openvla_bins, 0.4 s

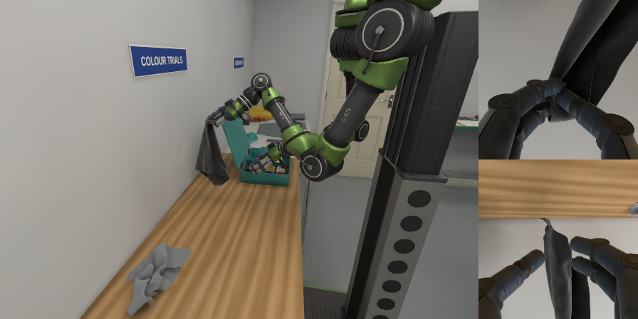R 59 32 1073, -82 54 22, 1 38 -92, 27, tips 0 -23 145, 12 21 146, -12 21 146. L -103 -153 983, -75 26 61, -26 73 -63, 0, tips 0 6 145, 12 -4 147, -12 -3 148. Base. Camera 1494, 0 -92 -38

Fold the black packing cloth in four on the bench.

128 128 128 128 128 128 55 128 128 128 128 128 128 128 128 128 128 128 128 128 128 128 0 128 128 128 128 128 128 128 128 128 128 128 128
